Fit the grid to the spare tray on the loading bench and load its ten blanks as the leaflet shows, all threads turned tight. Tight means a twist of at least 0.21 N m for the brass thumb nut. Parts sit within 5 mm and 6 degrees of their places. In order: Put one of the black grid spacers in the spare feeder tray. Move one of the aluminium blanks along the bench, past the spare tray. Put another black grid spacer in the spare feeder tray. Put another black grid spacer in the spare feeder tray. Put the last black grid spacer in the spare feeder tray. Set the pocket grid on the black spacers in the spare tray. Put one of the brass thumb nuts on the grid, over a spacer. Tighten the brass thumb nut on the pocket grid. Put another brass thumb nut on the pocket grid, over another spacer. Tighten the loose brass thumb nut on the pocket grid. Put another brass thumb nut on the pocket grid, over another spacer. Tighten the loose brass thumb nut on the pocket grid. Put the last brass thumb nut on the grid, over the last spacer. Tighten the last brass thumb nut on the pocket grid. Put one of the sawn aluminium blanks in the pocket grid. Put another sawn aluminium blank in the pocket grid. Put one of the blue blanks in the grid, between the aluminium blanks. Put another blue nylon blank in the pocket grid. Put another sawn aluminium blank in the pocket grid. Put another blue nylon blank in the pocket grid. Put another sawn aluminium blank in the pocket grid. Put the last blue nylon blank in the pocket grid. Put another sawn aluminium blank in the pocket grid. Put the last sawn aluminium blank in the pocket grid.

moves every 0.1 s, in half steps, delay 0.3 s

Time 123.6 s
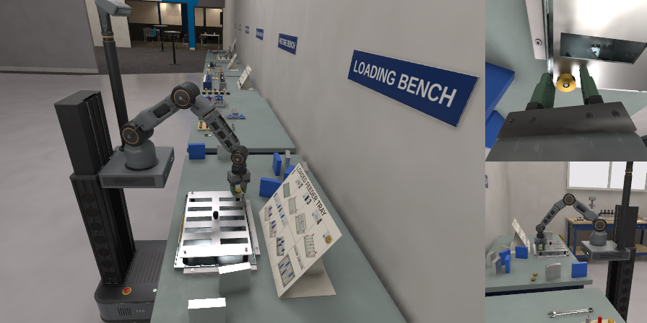C528 R499681514500600500412500452043e440571526

R500500500500474500460
hold
R500500500500500500464
hold
hold
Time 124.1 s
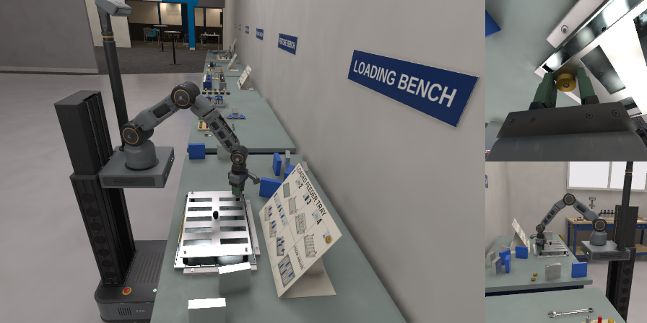C528 R498681514501600500456500410031e440571526

hold
R500500500500548500500
R500500500500594500500
R500500500500614500500
R500500500500614500500
R500500500500616500500
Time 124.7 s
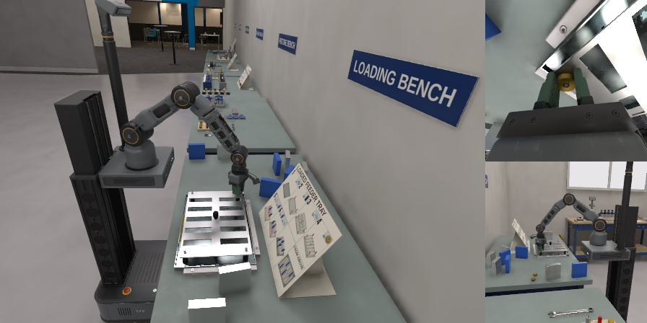C528 R498681514501600500445501416027e440571526

R500500500500616500500
R500500500500616500500
R500500500500616500500
R500500500500614500500
R500500500500614500500
